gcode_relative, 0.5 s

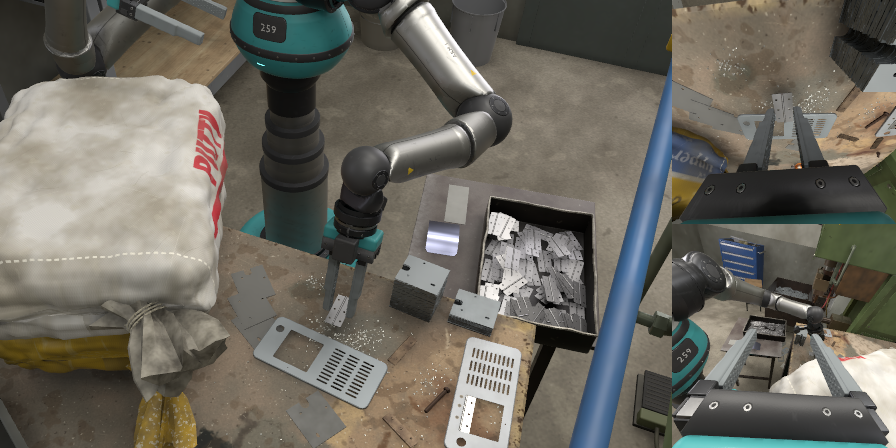R 279 1 370, -11 94 -31, 99 14 7, 80. L 452 291 42, 34 -1 -94, 0 100 -1, 27. Camera 1036 506 859, -65 -25 -71, -38 93 2

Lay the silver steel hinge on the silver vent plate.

T2 G91 G1 X65.2 Y7.4 Z-11.2 A0.4 B0.2 C-4.0 S25.6
